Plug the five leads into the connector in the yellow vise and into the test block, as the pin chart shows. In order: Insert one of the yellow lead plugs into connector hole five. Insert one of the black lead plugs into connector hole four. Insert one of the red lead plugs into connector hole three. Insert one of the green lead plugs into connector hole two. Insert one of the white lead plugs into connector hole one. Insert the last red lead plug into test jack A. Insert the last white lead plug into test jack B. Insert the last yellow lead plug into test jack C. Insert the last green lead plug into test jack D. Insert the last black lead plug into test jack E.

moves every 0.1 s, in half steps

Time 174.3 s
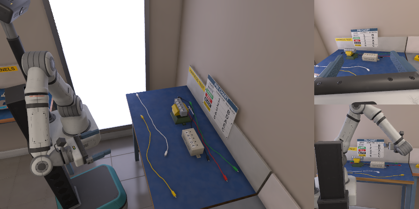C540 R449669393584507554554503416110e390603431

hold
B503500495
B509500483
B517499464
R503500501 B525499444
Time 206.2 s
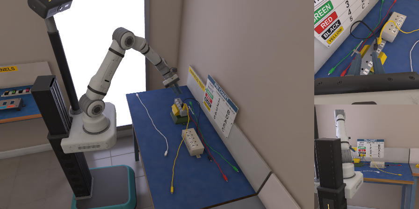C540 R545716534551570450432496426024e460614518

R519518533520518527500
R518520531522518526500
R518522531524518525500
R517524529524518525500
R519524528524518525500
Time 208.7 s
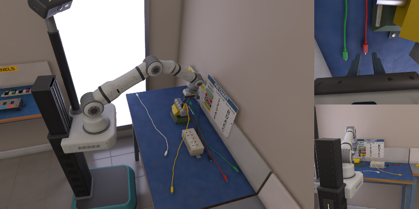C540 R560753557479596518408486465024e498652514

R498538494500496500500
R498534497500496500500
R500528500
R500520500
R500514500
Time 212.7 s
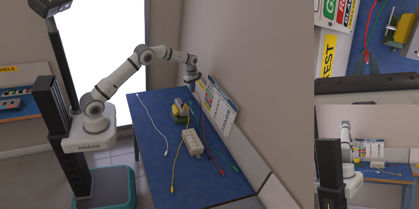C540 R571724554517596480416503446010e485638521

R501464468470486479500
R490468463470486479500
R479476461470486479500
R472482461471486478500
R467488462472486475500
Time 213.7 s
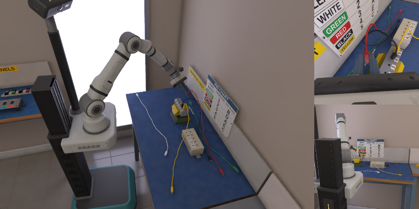C540 R557716535562558447434502425010e467621522

R462506468475486473500
R464508467477488472500
R465512468480488473500
R472520473482488476500
R485528477487492484500
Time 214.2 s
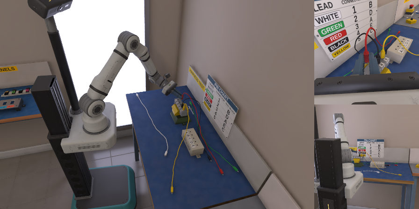C540 R548719527579529446444500417010e466622526

R495526482493496490500
R500514488497498495500
hold
hold
hold
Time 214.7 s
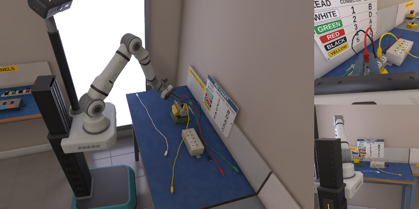C540 R547723525581524447446500416010e469626528

hold
hold
hold
R498510501
R498520501
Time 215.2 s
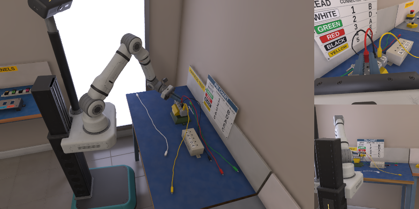C540 R547723525581524447445500416010e469626528

R498520501
R500516500
R500518500
R500522500
R500528500
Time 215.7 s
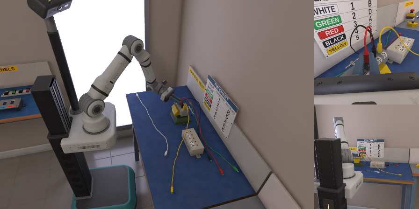C540 R547727525582523447445500416010e471630531

R502530499
R502526499
R502524499
R502518499
R502510499
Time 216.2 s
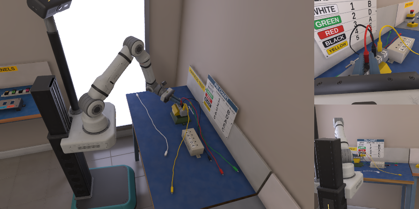C540 R547728525582521447445501416010e472631531

R502502499
R502498499
R500496500
hold
hold
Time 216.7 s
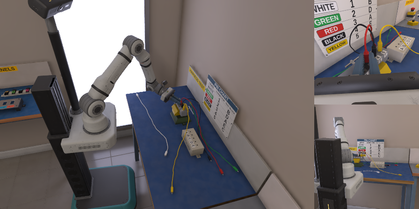C540 R547728525581524447445500416010e471629530

R500506500
R500516500
R500518500
hold
R502512499
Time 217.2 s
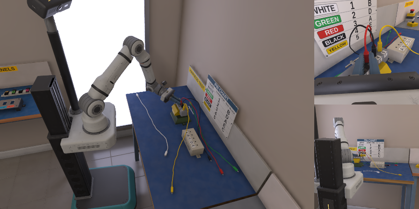C540 R547728525582522447445501416010e472631531

R502506499502500506514
R500504500
hold
hold
R498498501
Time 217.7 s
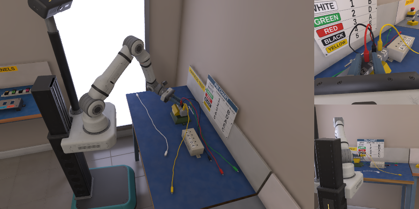C540 R547728525581524447445500416024e471630530

R487490509
R472480519
R459466532
R458462545501502502500
R477470549508508509500
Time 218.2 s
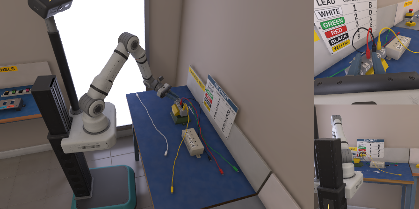C540 R539722532581525447445500417024e463625532

R498484547515516519500
R514494539521520525500
R518502531523520523500
R521504525523518523500
R522508522524518522500
